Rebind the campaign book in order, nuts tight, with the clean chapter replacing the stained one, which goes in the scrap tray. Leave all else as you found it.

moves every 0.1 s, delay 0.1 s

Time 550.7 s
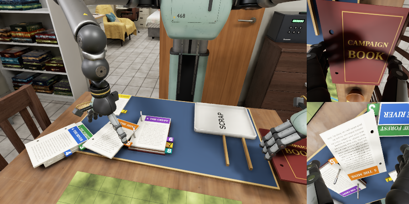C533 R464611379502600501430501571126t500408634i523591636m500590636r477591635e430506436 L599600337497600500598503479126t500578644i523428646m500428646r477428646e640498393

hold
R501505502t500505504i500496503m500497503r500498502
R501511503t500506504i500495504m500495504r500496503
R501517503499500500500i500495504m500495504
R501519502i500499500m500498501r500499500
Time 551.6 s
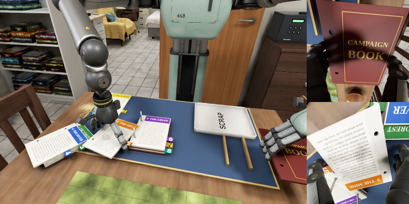C533 R464621379502600500429501571126t500414639i523585639m500585640r477587638e431511435 L599600337497600500598503479126t500578644i523428646m500428646r477428646e640498393

R500499501
hold
Rt500503502i500496502r500498501
R500499501500500501500t500507504i500493504m500497503r500495503
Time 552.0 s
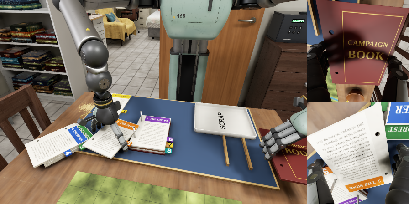C533 R464621379502600500429502571126t500414638i523585640m500585640r477586640e431511435 L599600337497600500598503479126t500578644i523428646m500428646r477428646e640498393

Rt500510506i500490506m500493505r500492505
Rt500511505i500489505m500490506r500490506
Rt500509503i500488503m500488505r500499500
Rt500496498i500488501m500488503
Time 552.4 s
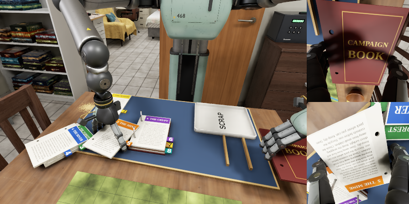C533 R464621379501600500429501571126t500422643i523574646m500578645r477582643e431511435 L599600337497600500598503479126t500578644i523428646m500428646r477428646e640498393

Ri500495500m500496501
R499500501i500496500m500503499
Rt500505502i500499500m500498501r500498501
R499499502t500513506i500494501m500489503r500493504
